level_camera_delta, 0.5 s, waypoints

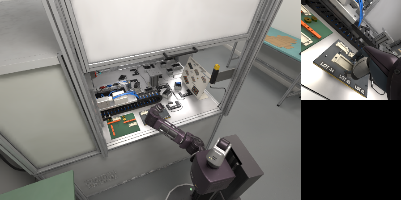R 21 1153 1015, 0 100 -3, -36 3 93, 14, tips 12 21 104, 13 58 105, 5 38 53, -9 34 48, -18 34 44. Base. Camera 1252, 0 69 72, 100 0 0

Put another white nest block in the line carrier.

R605513556501500504486t501514496i502486496m500500500r500500500l500501499 B500500500
